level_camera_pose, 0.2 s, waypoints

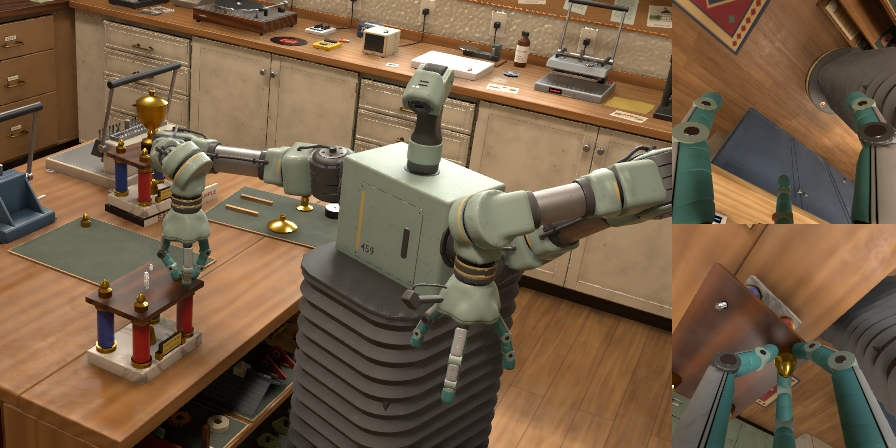R -227 853 1567, 0 100 0, 96 0 -27, 20, tips 0 -16 147, 17 9 146, -16 10 146. L 248 717 1109, 0 100 0, -69 0 73, 142, tips 0 82 147, 71 -41 147, -71 -41 147. Base. Camera 1019, 4 41 91, 100 -9 0
R443713642500600500596500473020t500500500i500500500m500500500 L562679527500600500431500573142t500500500i500500500m500500500 B500500500

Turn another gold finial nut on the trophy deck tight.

R443713642500600500554500416005t500507497i490497496m508494496
